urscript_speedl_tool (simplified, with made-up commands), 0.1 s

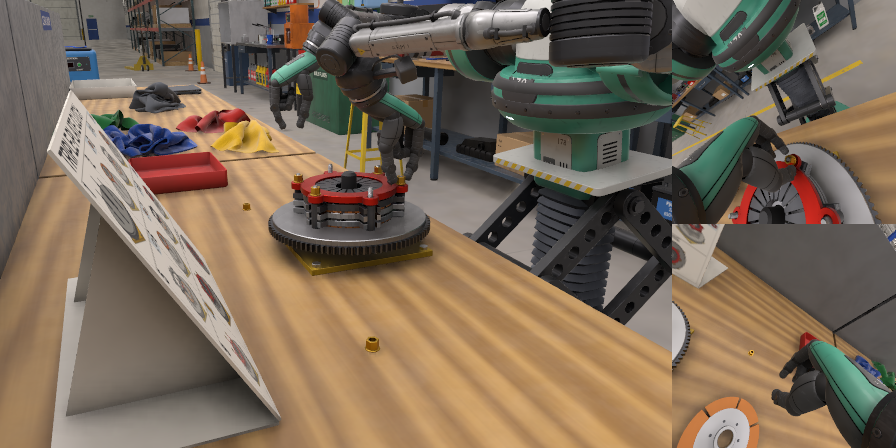R -91 181 1161, 1 100 0, -98 1 -21, 9, tips 15 29 125, 15 64 126, 6 43 74, -10 40 66, -22 39 60. L 99 221 882, 0 100 1, -76 1 -65, 9, tips 15 -30 124, 15 -64 126, 6 -44 74, -10 -40 66, -22 -39 60. Base. Camera 342, 0 32 95, 100 1 0

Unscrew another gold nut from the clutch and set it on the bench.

right: speedl(in_tool([0.000, 0.000, 0.000, 0.00, 0.00, 0.00]), a=5)
right: rq_move(229)
right: set_thumb([0.000, 0.000, 0.000])
right: set_index([0.000, 0.000, 0.000])
right: set_middle([0.000, 0.000, 0.000])
right: set_ring([0.000, 0.000, 0.000])
right: set_little([0.000, 0.000, 0.000])
left: speedl(in_tool([0.000, -0.013, 0.008, -0.06, 0.01, 1.99]), a=5)
left: rq_move(230)
left: set_thumb([0.000, 0.000, 0.000])
left: set_index([0.000, 0.000, 0.000])
left: set_middle([0.000, 0.000, 0.000])
left: set_ring([0.000, 0.000, 0.000])
left: set_little([0.000, 0.000, 0.000])
set_base([0.000, 0.000, 0.00])
